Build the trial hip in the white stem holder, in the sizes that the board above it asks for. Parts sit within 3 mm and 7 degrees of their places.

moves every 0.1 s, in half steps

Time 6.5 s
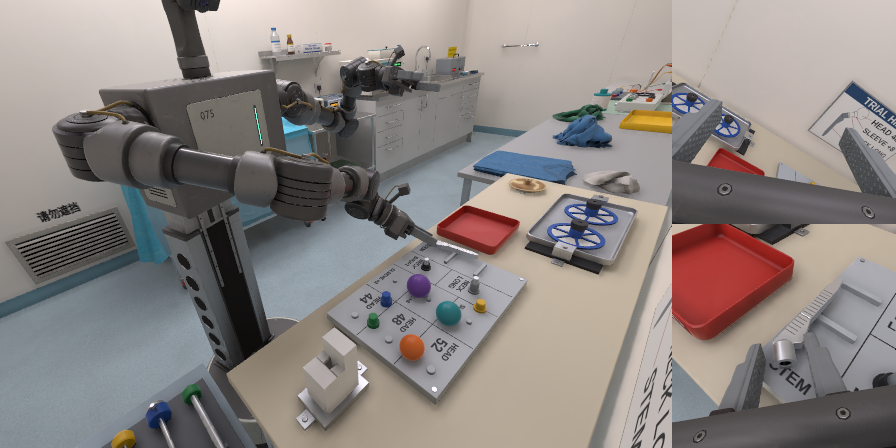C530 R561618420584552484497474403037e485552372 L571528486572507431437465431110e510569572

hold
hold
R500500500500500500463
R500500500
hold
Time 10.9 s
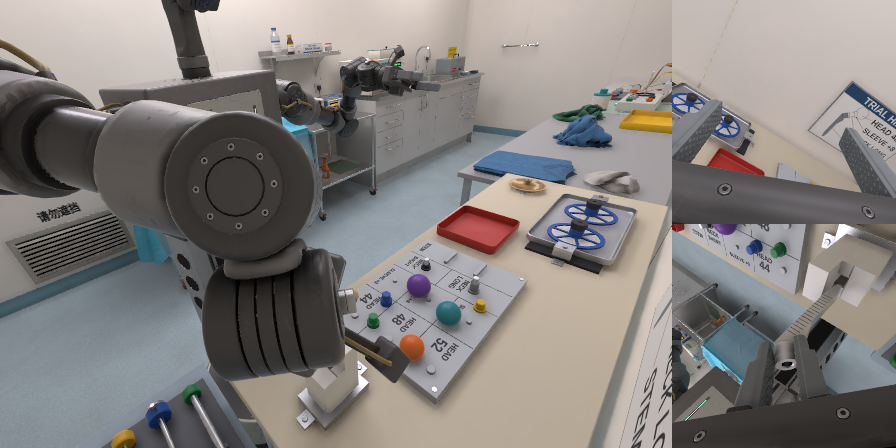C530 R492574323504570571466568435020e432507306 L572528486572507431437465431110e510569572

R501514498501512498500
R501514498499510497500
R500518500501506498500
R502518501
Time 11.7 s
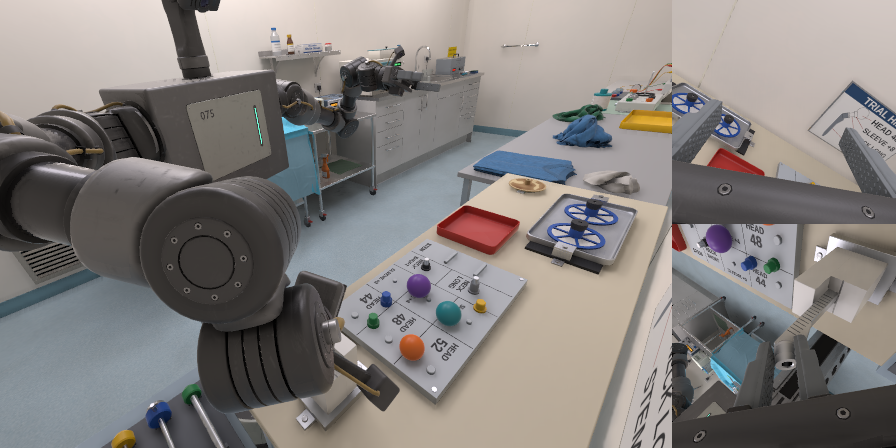C530 R493582323510570571463569438020e428515302 L571528486572507431437465431110e510569572

R500528500
R499532502
R499538502
R500538500
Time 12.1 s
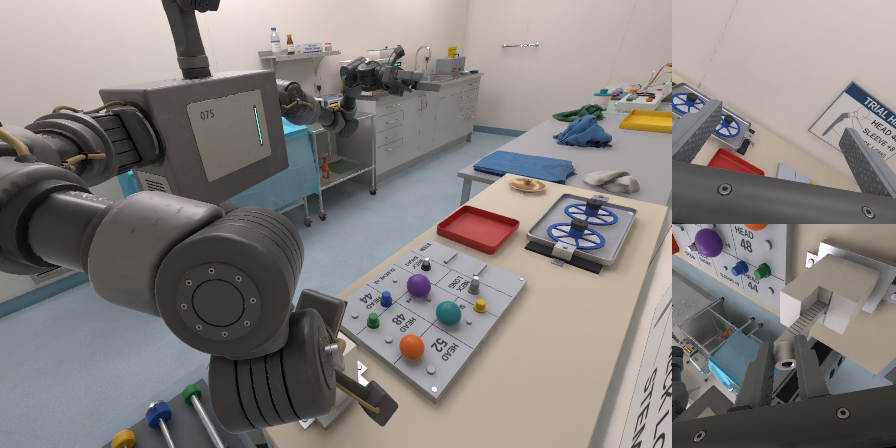C530 R493589323510570571463569438020e428519301 L571528486572507431437465431110e510569572

R500532500
R500522500
R500510500
hold
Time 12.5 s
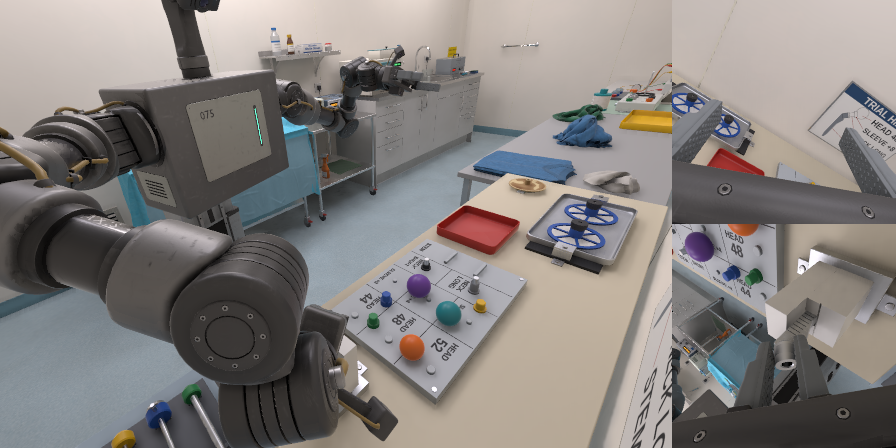C530 R493594323510569571463569438020e429522301 L571528486572507431437465431110e510569572

R499504502
hold
R501500498
hold
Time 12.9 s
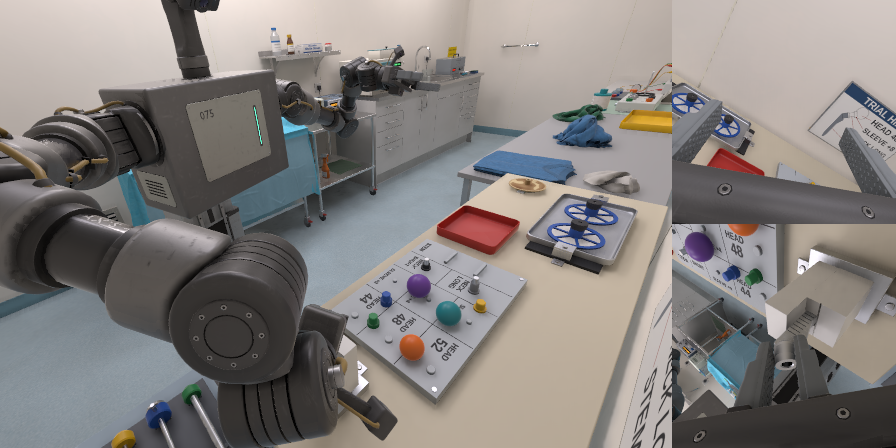C530 R493594323510569571463569438020e429522301 L571528486572507431437465431110e510569572

hold
hold
R500500500500500500500
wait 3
R500500500500500500517
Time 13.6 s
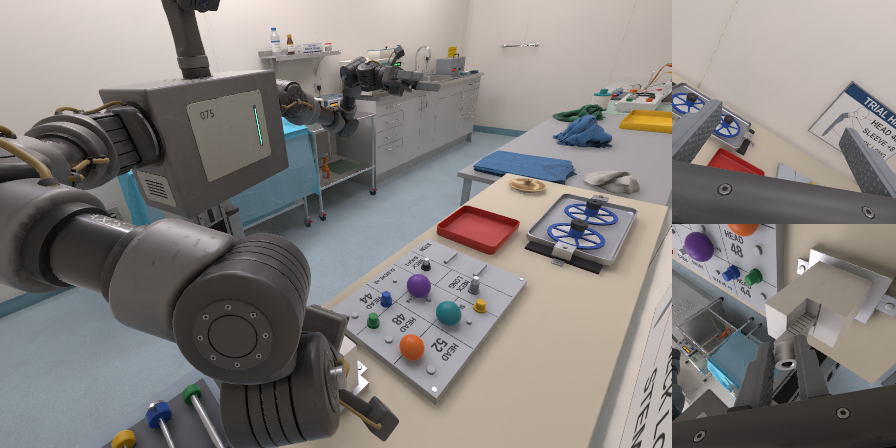C530 R493594323509569571463569438020e430521301 L571528486572507431437465431110e510569572

hold
hold
hold
hold
hold
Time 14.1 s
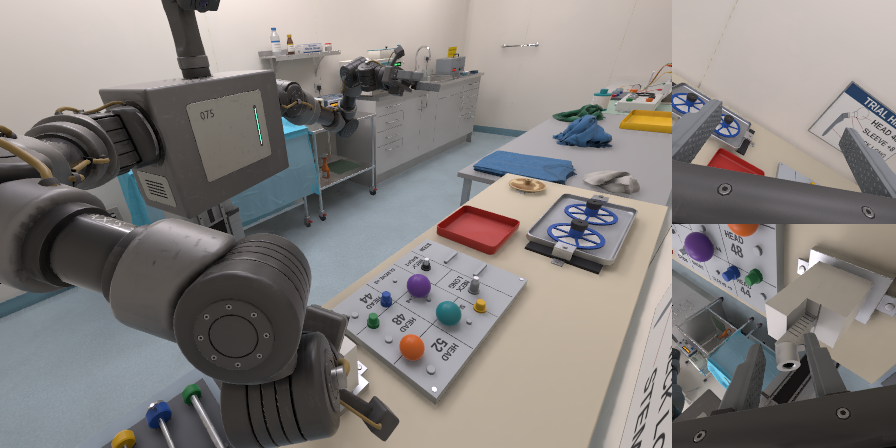C530 R493594323509569571463569438037e430521301 L571528486572507431437465431110e510569572

R497488492498502499500
R500476485
R518462488491500496500
R542460503484498491500
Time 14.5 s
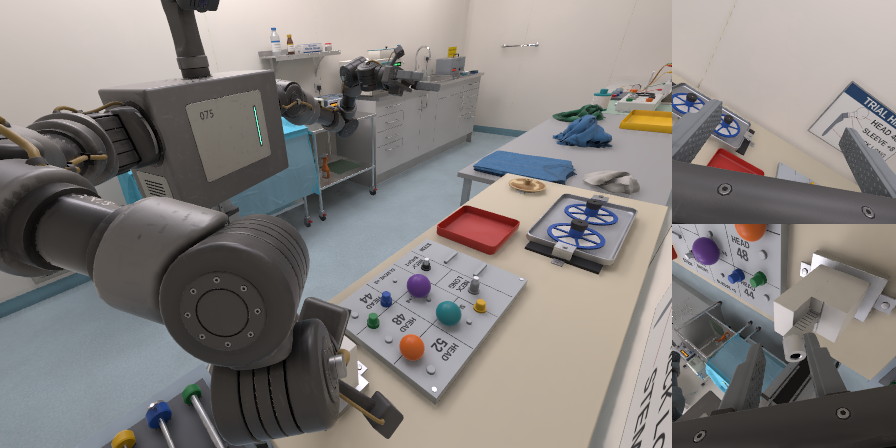C530 R495588321511572568464567435037e430518302 L571528486572507431437465431110e510569572

R565478531477496488500
R578504556471496485500
R584520567470496485500
R586522568470496483500
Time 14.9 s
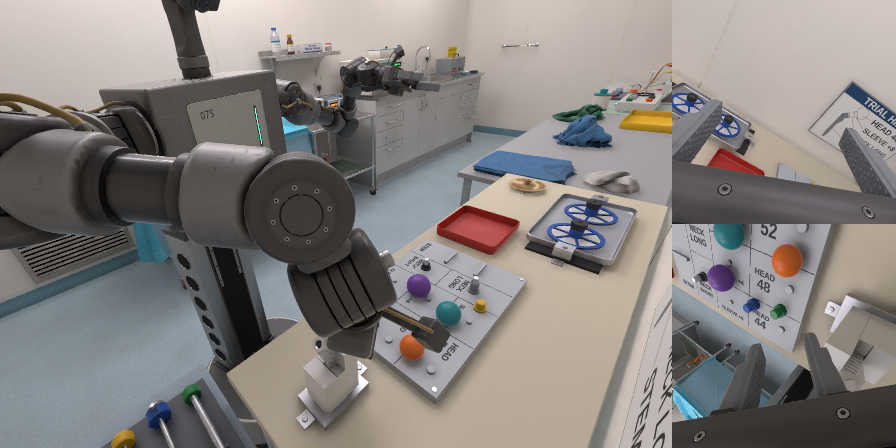C530 R511589331517583554472556422037e435517305 L571528486572507431437465431110e510569572

R586522568470496483500
R586522568472498484503
R588520569472498484500
R585520570470496483500
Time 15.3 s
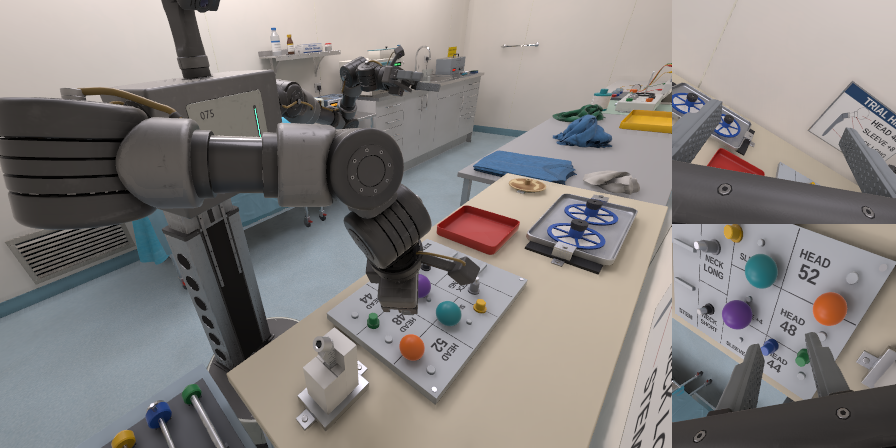C530 R529593345526589537480542411040e448518312 L571528486572507431437465431110e510569572

R585520570470496483500
R586520568470496483500
R586518568470498483500
R586518568470498483500e574494587
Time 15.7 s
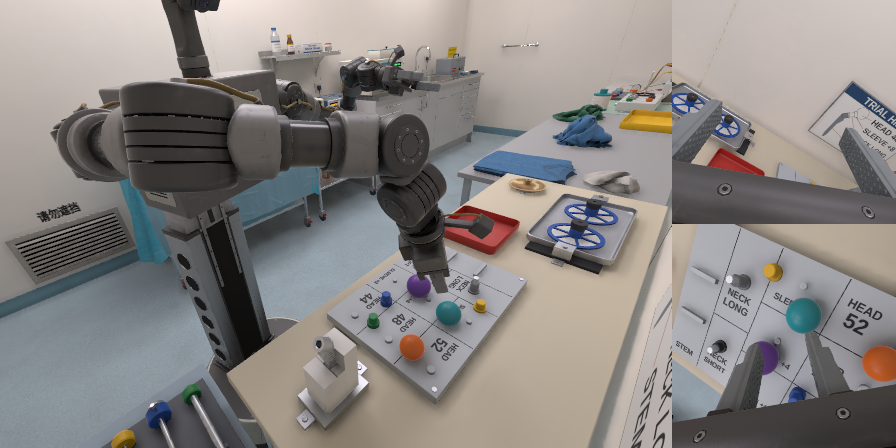C530 R547597360536592518486524404040e463518326 L571528486572507431437465431110e510569573

R585518565470496483500e572500595
R585518565470496483500
R577528558471496485500
R568538545475498487500
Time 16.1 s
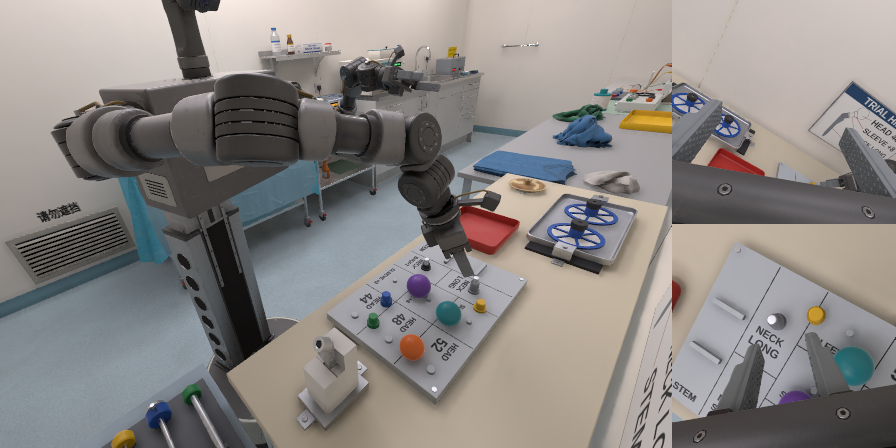C530 R564602373545589501491506401040e477520346 L571528486572507431437465431110e510569573

R544542524482498490500
R522538505488500493500
R509522495
hold
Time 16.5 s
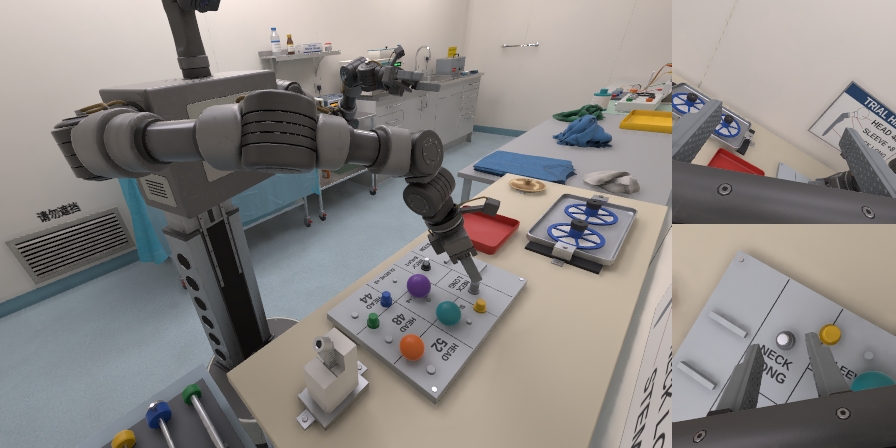C530 R569608374548587495491499400040e482525355 L571528486572507431437465431110e510569572

hold
hold
R502512501500498500500
R506524501
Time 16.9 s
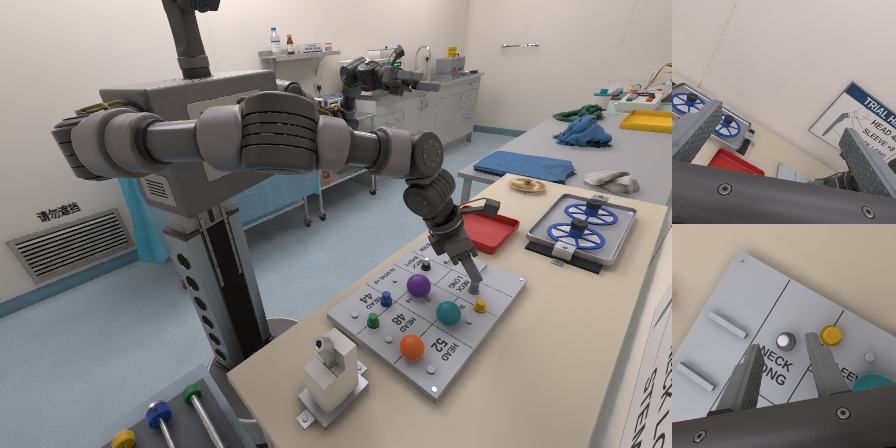C530 R569610375549587495492499400040e482526355 L571528486572507431437465431110e510569572

R508538501502498501500
R511542500
R509540500
R506532501
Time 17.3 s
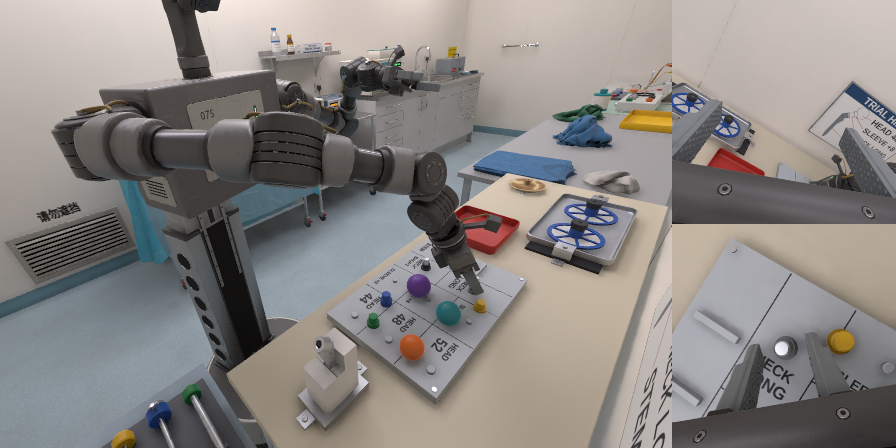C530 R571618375548588496493500400040e483533358 L572528486572507431437465431110e510569572

R504516500
hold
hold
R498500499500500500460
hold
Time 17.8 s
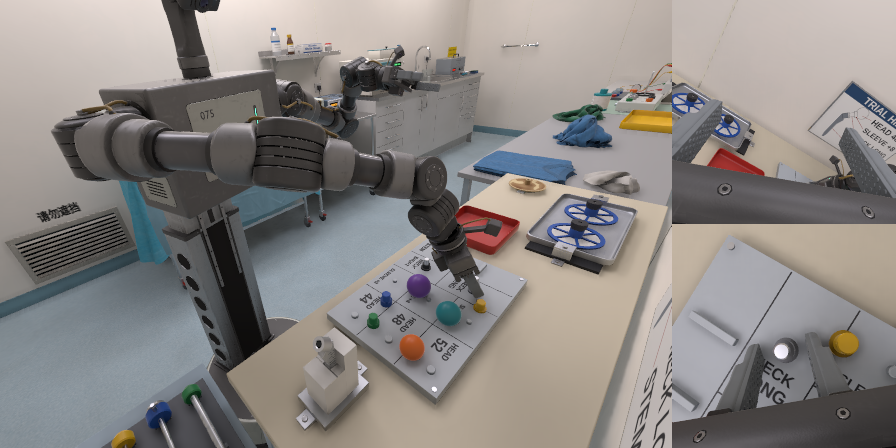C530 R571619375548587496493500400040e483534359 L571528486572507431437465431110e510569572

hold
hold
hold
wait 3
R500482500
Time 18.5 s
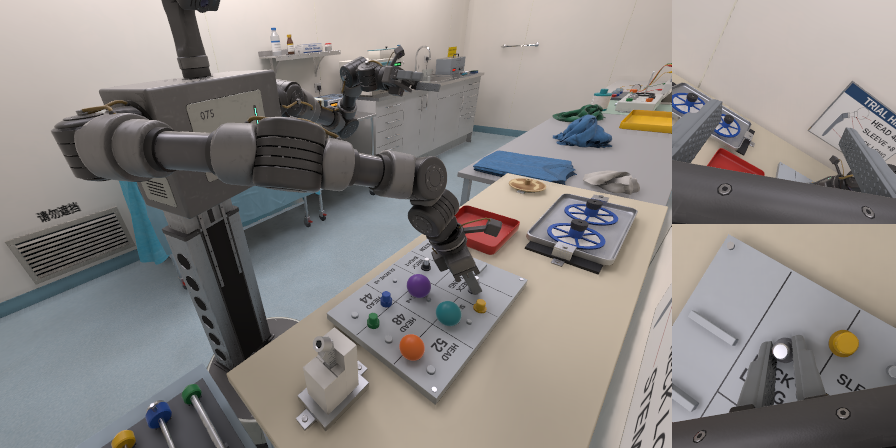C530 R571619375548587496493500400017e483534359 L571528486572507431437465431110e510569572

R497464497
R483444488504508500500
R462438477512516498500
R441446461516524498500
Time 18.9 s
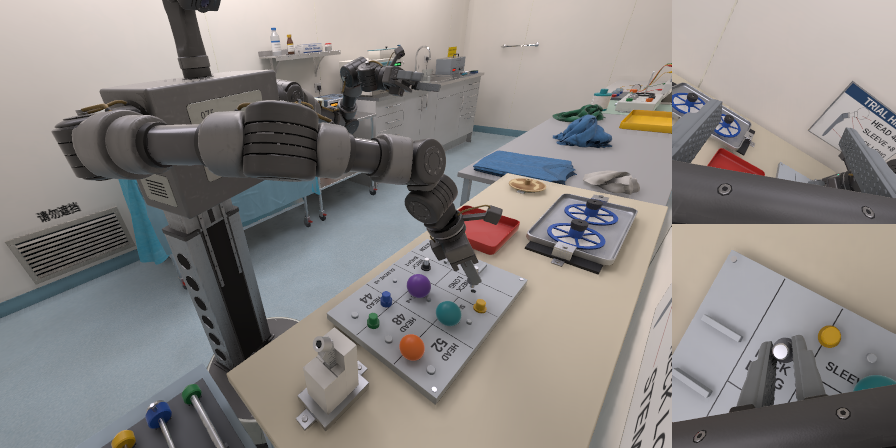C530 R568610373549587496487503401017e481527352 L572528486572507431437465431110e510569572

R426462450520530498500e447468401
R421474446523532497500e442474403
R419474445523534497500e436480407
R418474447523534497500
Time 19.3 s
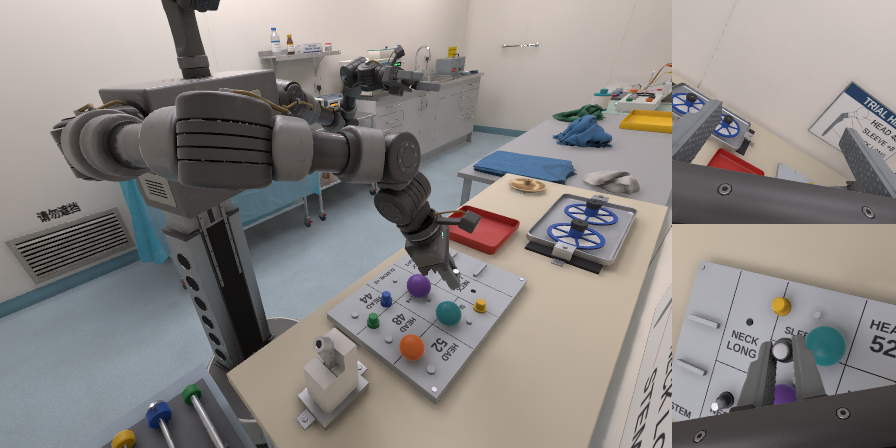C530 R552603362550586498466518408017e469521332 L571528486572507431437465431110e510569572

R418474447523534497500
R419474445522534499500
R421474446522534499500
R420474448522534499500
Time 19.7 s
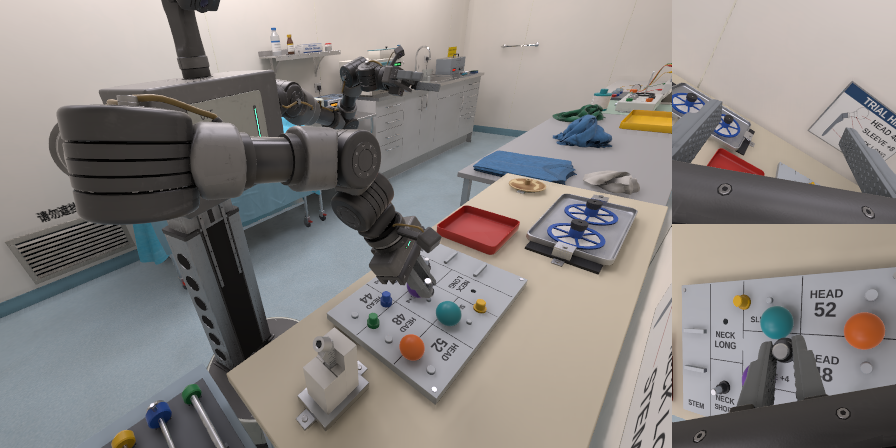C530 R536597351552585499446533423017e453520316 L571528486572507431437465431110e510569572

R420476448523534497500
R421474446521534496500
R421474446520534498500e412490453
R421474446522534499500e405488457
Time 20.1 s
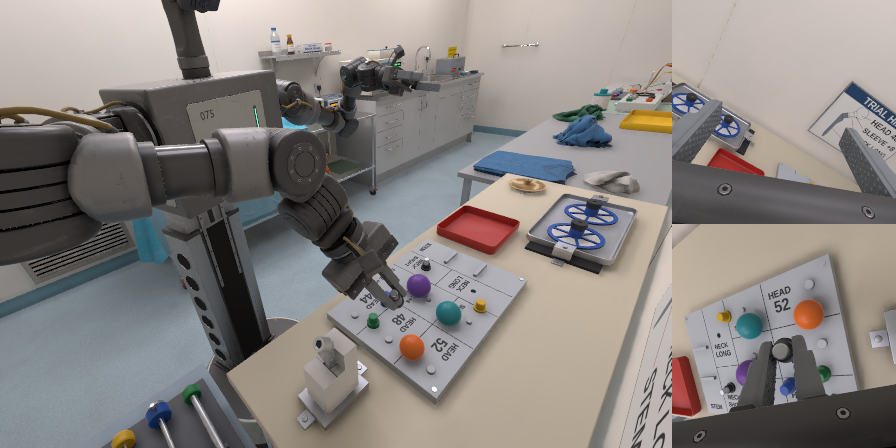C530 R519592340554584499430545444017e435519304 L571528486572507431437465431110e510569572

R420474448523532497500e399494461
R420474448523532497500
R421472446521534496500
R421472446520534498500
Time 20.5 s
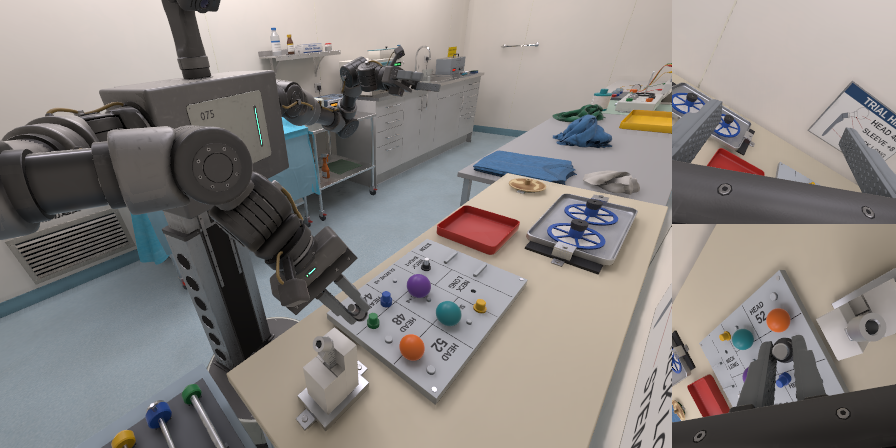C530 R503586329556583500421554470017e413519297 L571528486572507431437465431110e510569573

R423474447522534499500
R428480451520532498500
R434490456519528497500
R458510471514520497500
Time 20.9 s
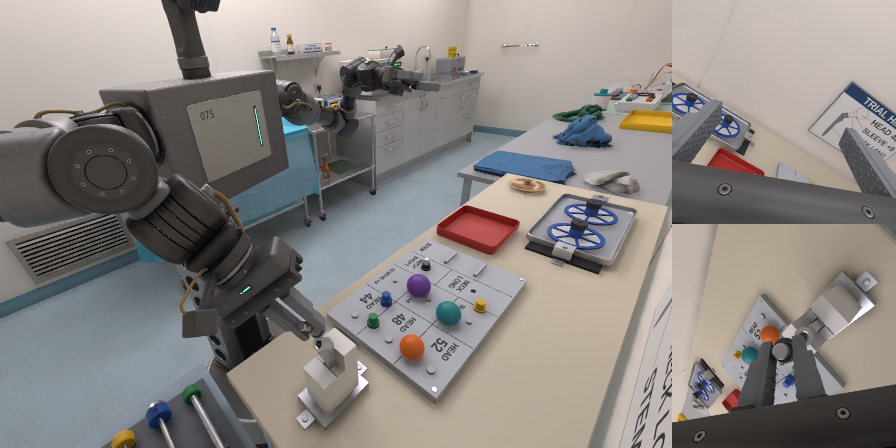C530 R488582319558582499418558497017e392521294 L571528486572507431437465431110e510569573

R480526485509514500500e472510499
R495524496
hold
R502500501500500500500
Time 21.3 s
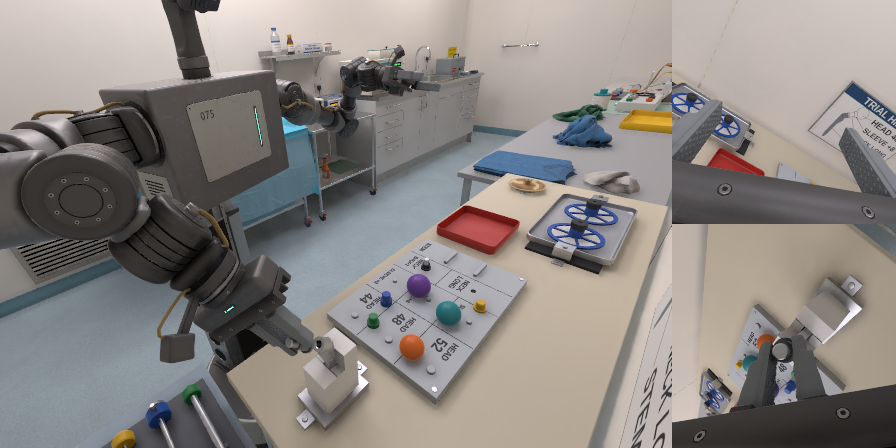C530 R485586317558582498419558504017e389522294 L572528486572507431437465431110e510569573

hold
R500500500
R504504502
R507506505502498501500
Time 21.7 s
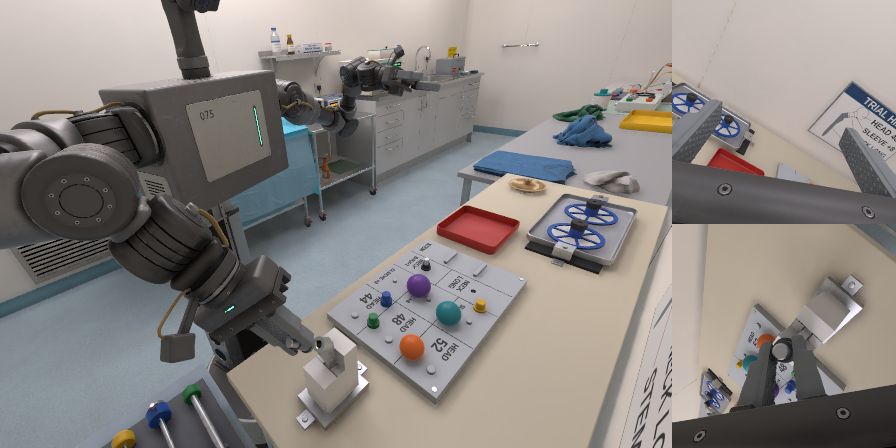C530 R486586317558581499419558504017e389522294 L571528486572507431437465431110e510569573

R506506507
R506506507
R507508505
R507508505
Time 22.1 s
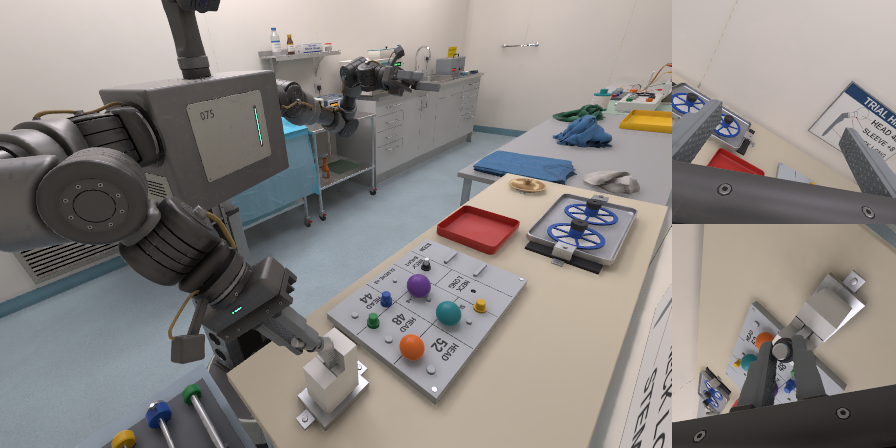C530 R487587319558582500418558504017e391523294 L571528486572507431437465431110e510569573

R506508507
R506510507
R505508504
R505506504
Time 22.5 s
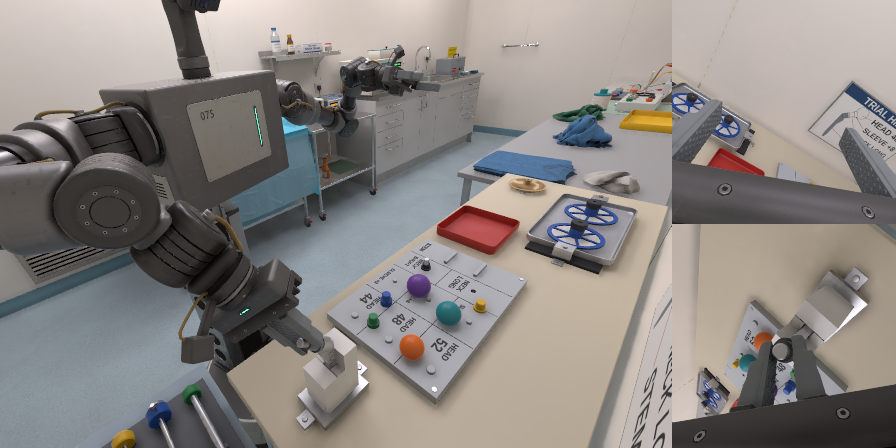C530 R488589320558582500418558504017e393523294 L571528486572507431437465431110e510569573

R505506504
R504506506
R503504503
hold
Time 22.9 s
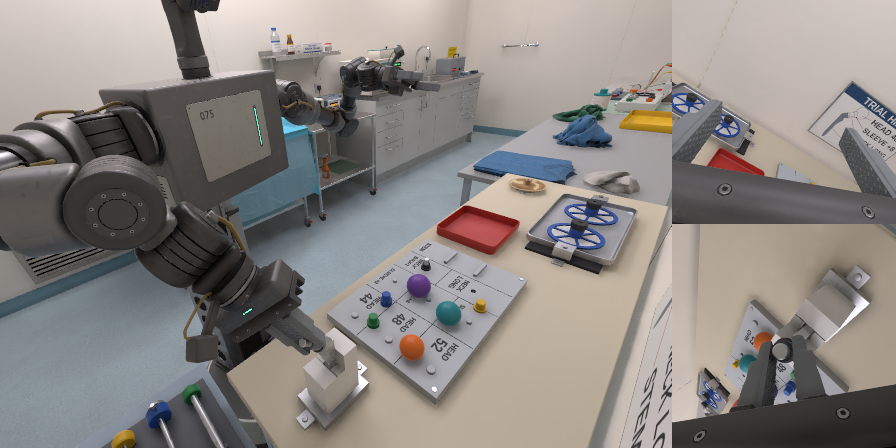C530 R489590320558581499419558504017e394524294 L571528486572507431437465431110e510569573

hold
R500500500500500500500
hold
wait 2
R500500500500500500518
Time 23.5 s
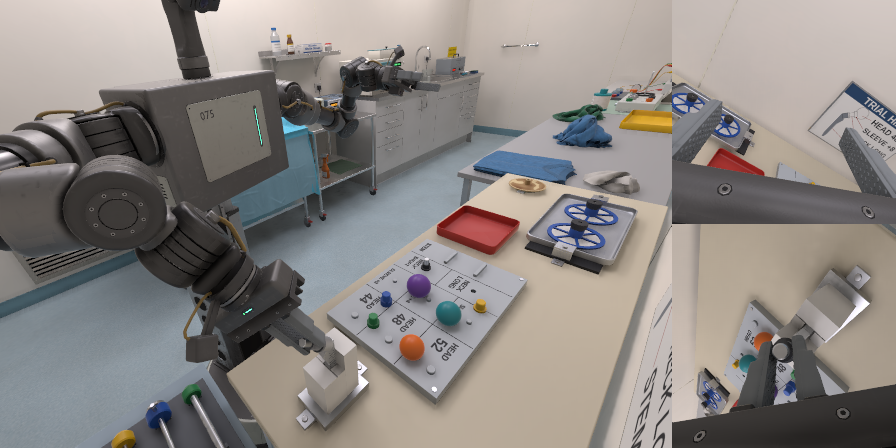C530 R489590320558581499419558504017e394524294 L571528486572507431437465431110e510569573

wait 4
R500500500
hold
hold
R495488502
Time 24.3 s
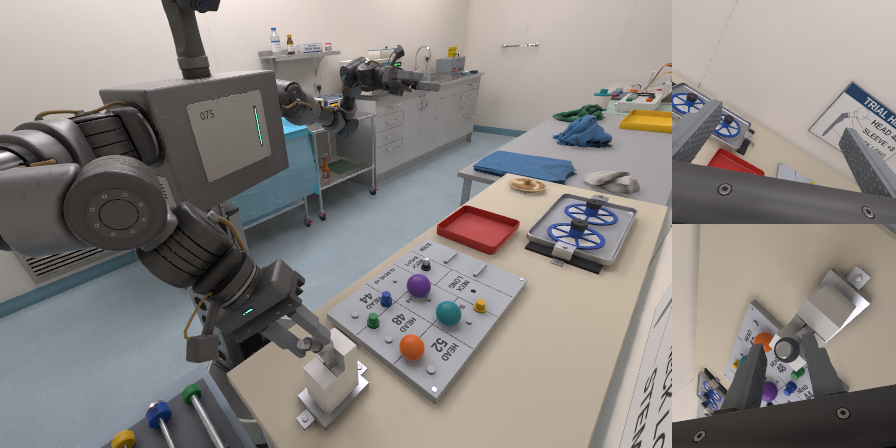C530 R489590320558581499419558504035e394524294 L571528486572507431437465431110e510569573

R489474506500498500500
R487460516495492502500
R492456529489484504500
R508474543482476505500
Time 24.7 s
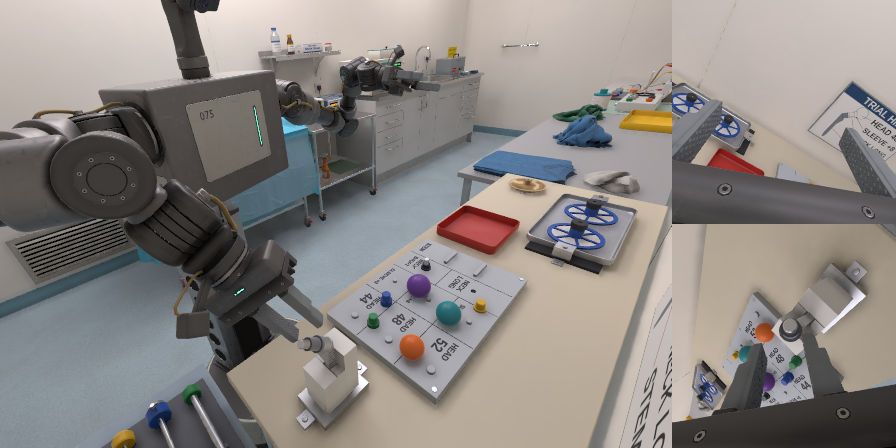C530 R487583323557582500418557497035e394520294 L571528486572507431437465431110e510569573

R523500552480472506500
R535516555478470506500
R538520554478468506500e587482516
R536522553477468507500
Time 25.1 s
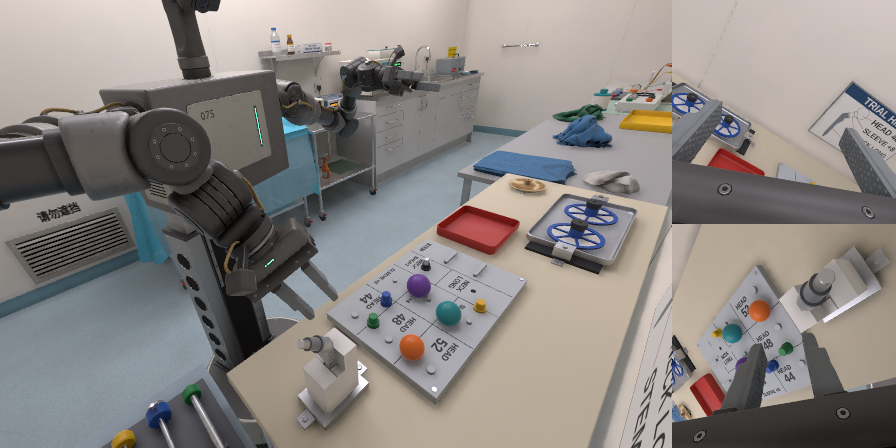C530 R493585334554584499419551472035e410516296 L572528486572507431437465431110e510569573

R535520555477470507503
R535520555480470506500
R538520554480470506500
R536520553478470506500
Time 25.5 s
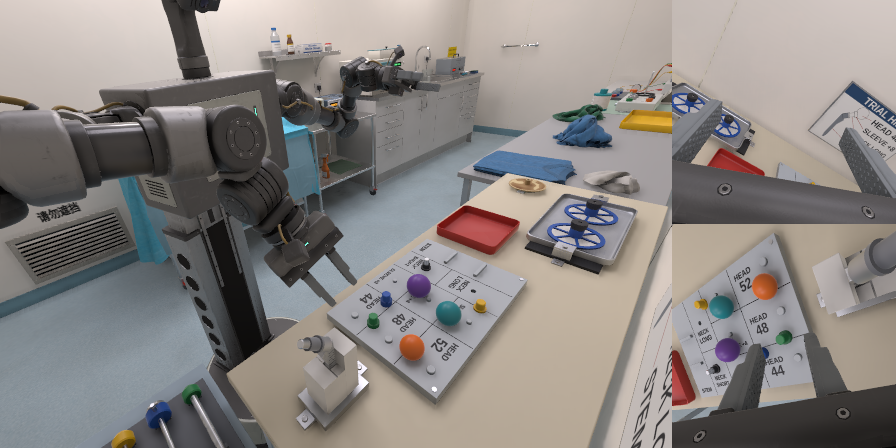C530 R500589345550587497426541447038e428514302 L571528486572507431437465431110e510569573

R535520555478470506500
R536520553478470506500
R536520553478470506500e580492552
R536520553478470506500
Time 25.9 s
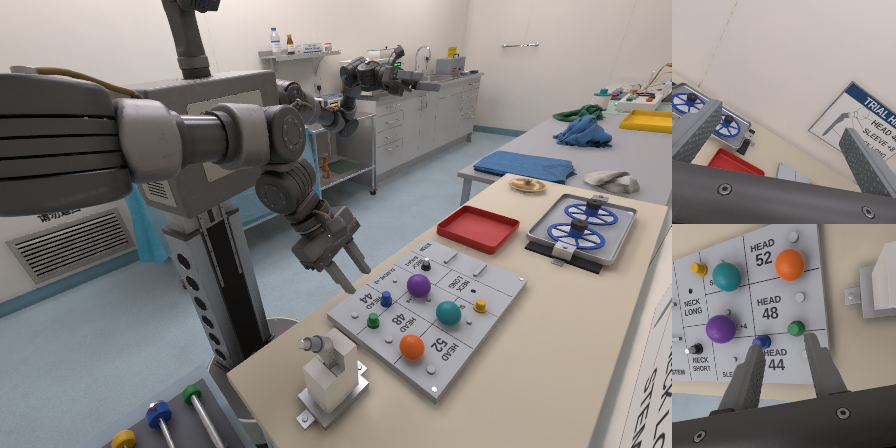C530 R508593356547588493438528427038e446513312 L571528486572507431437465431110e510569573

R536518553478470506500
R536520553479470508500
R535522550480470506500
R532530542480470506500
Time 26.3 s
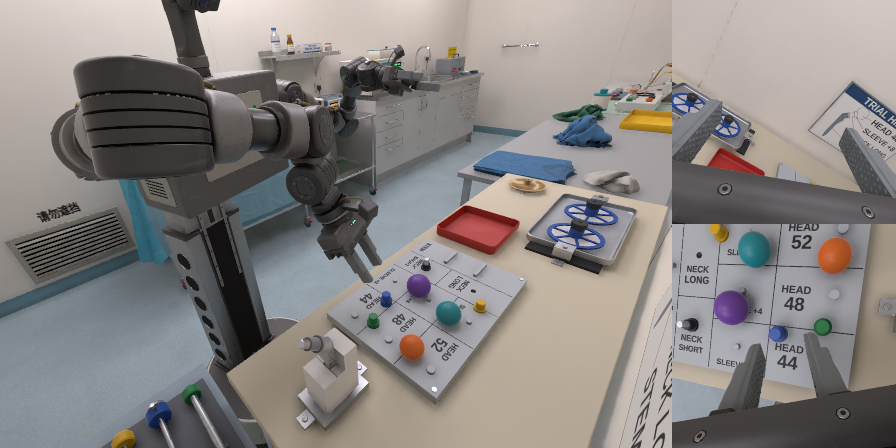C530 R516597367544589490454512412038e460513324 L571528486572507431437465431110e510569573

R528538530481474505500
R520540515485480504500
R514536504490486502500
R505522498
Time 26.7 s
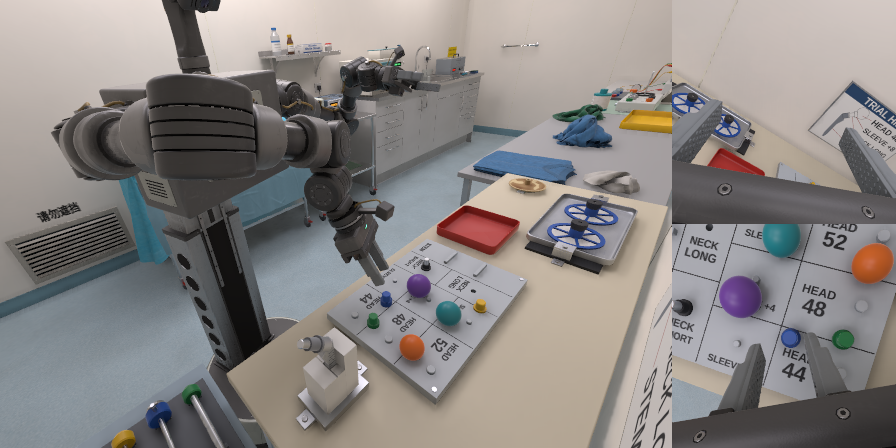C530 R520604371543589486468501405038e467518331 L572528486572507431437465431110e510569573

hold
hold
hold
R501510498
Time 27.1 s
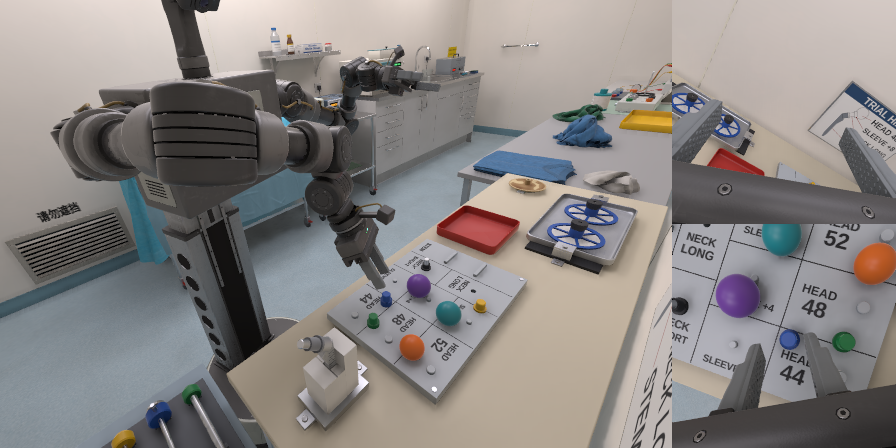C530 R520606371543589486469501405038e467519331 L571528486572507431437465431110e510569572

R504524495498500499500
R505538493
R507542494e506528502
R509540495
